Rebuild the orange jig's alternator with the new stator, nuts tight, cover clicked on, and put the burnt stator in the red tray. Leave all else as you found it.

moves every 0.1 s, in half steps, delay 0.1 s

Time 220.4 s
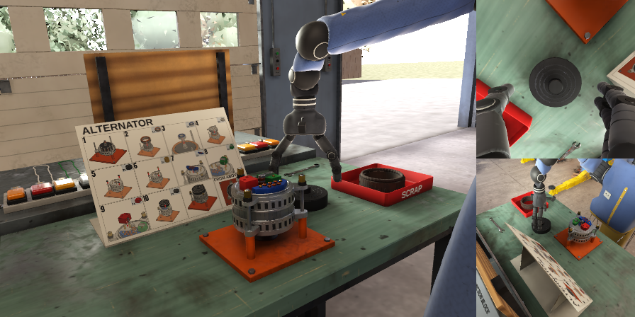C515 R541578481500600500405500532151t500413677i515585678m485586678e648466469

R500566500
R500554498e491528520
R499530496500498500500
hold
R499498496500500500500
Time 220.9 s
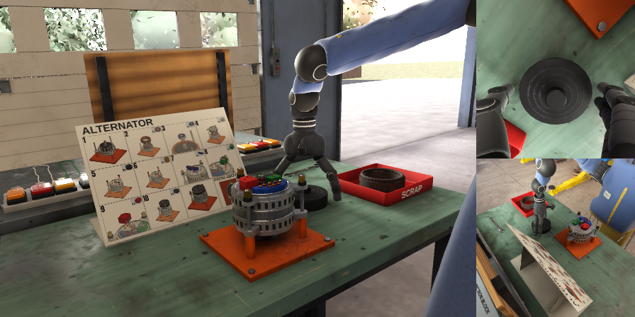C515 R542592481500600500405500532151t500413677i515585678m485586678e646473474

hold
Rt500504500i500497500m500497500
Rt500512500i500489500m500489500
Rt500512500i500489500m500489500
Rt500509499i500490499m500490499
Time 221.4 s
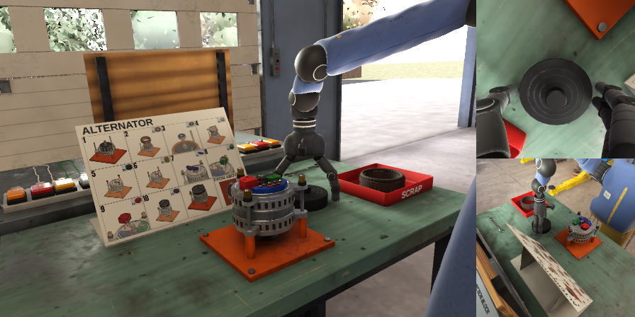C515 R542592481500600500405500532135t500421677i515578679m485578679e646473474

Rt500505499i500490499m500490499
Rt500505500i500489500m500489500
Rt500499500i500488500m500501500
Rt500503502i500497501m500496501
Rt500517503i500489501m500486501
Rt500532502i500480501m500475501
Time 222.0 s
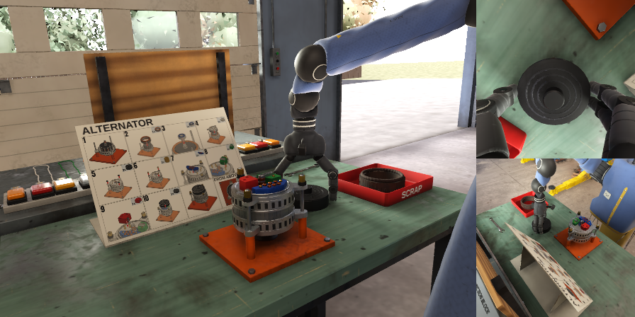C515 R542592481500600500405500532122t500424676i515566678m485570678e646473474

Rt500534501i500476500m500474500
R500494498t500536499i500472499m500470499
R500488498t500537499
R500474498
R497454496t500536499
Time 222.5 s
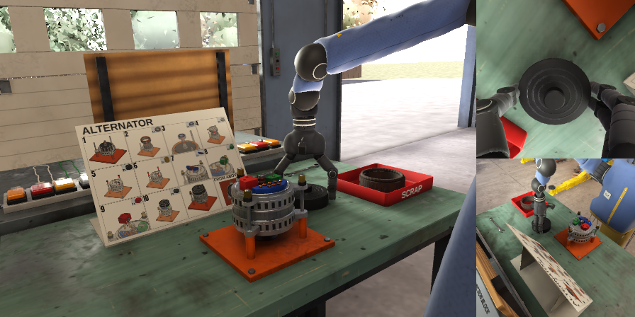C515 R542591481500600500405500532117t500428677i515566678m485567678e646473473

R494428489500496500500e504466475
R488408480500492500500e500454465
R482400465502484500500e493450461
R473402450500478500500e485450458
R463406437500472500500e476450455
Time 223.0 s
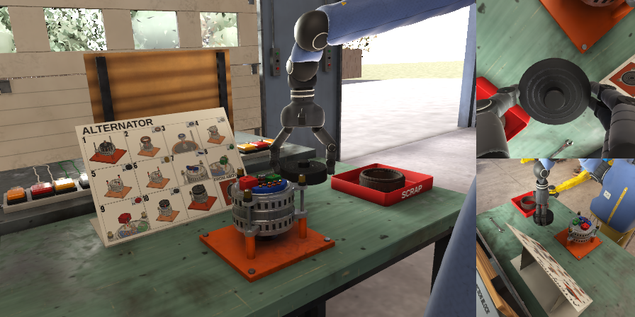C515 R539569476500600500403500523117t500428677i515566678m485567678e647463466

R458414430500468498500e468450457
R454424423500464498500e462454458
R450434419500462498500e460458458
R447452418500464500500e455468463
R443468414498464500500e451476472
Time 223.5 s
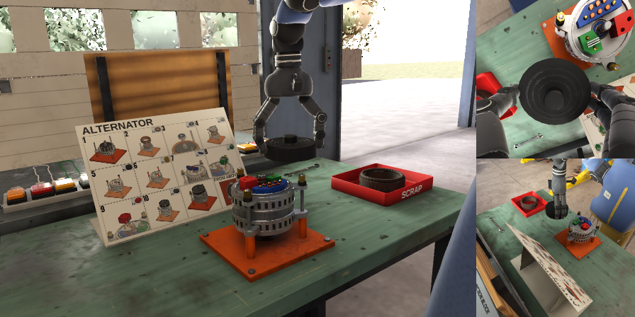C515 R528551459500600501400500495117t500428677i515566678m485567678e639449453

R440486409498464500500e446484479
R439498405498466500500e442488481
R448504411500470500500
R459504426500476500500
R471506446498484500500
